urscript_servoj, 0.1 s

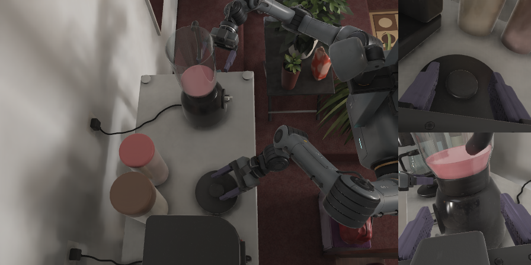R joints 41 51 1 106 -66 21 70, 549 -244 1617, 47 88 -11, 88 -47 0, 94. L joints 142 15 -131 124 -73 -28 28, 563 170 1529, 87 24 -44, 27 -96 0, 67. Torso joints 748. Base. Camera 502 466 2688, 9 -39 -92, -99 6 -13
servoj([0.7073, 0.8942, 0.0139, 1.8430, -1.1464, 0.3599, 1.2228]) # right
rq_move(0) # right
servoj([2.4870, 0.2584, -2.2780, 2.1662, -1.2680, -0.4805, 0.4936]) # left
rq_move(73) # left
set_torso([0.748])
set_base([0.000, 0.000, 0.0000])

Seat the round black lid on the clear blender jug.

servoj([2.4363, 0.2558, -2.3074, 2.1350, -1.2429, -0.5334, 0.4778]) # left
